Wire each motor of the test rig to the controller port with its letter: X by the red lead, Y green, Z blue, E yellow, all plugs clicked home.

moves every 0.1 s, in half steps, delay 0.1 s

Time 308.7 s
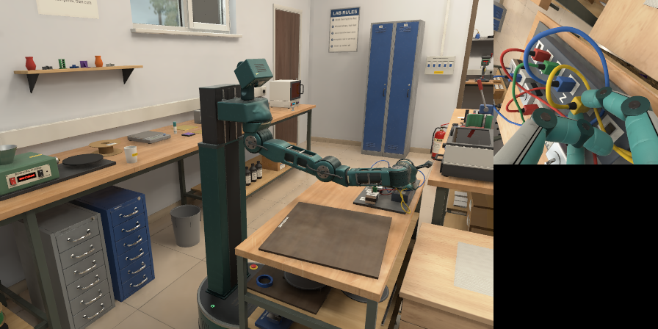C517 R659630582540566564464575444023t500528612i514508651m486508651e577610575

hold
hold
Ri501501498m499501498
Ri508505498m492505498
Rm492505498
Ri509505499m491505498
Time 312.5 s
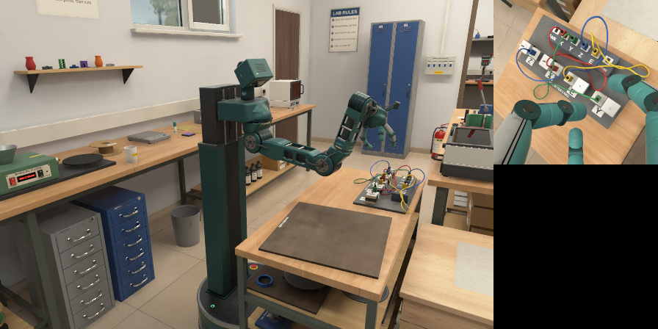C517 R630583581545585527458547423055t500500643i546526655m453527656e575602570

Rt500469508i511507499m488507498
Rt500469505i508505500m491505499
Rt500471502i506504500m493504500
Rt500470498i507504499m494503499
Rt500475497i507504499m494504499
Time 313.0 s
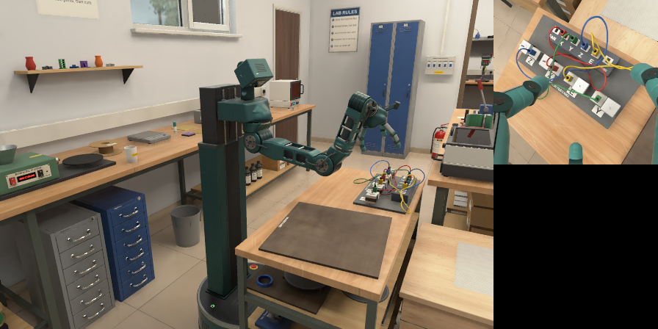C517 R630583581545585527458547423121t500447657i566538654m432539654e575602570

Rt500482498i506504499
Rt500489498
Rt500491499
Rt500492498
Rt500494499
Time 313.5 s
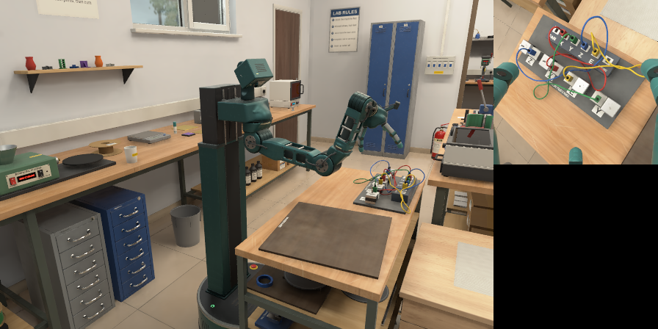C517 R630583581545585527458547423148t500420654i573542653m427542653e575602570

hold
hold
hold
hold
hold
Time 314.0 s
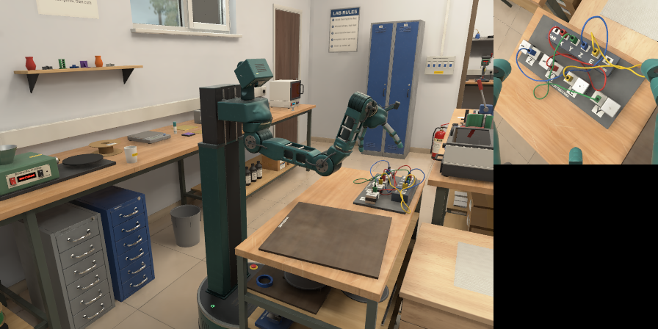C517 R630583581545585527458547423148t500416653i573542653m427542653e575602570

hold
hold
hold
hold
hold
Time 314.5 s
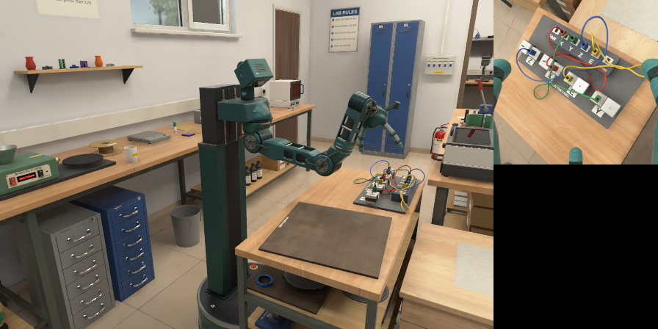C517 R630583581545585527458547423148t500416653i573542653m427542653e575602570

done
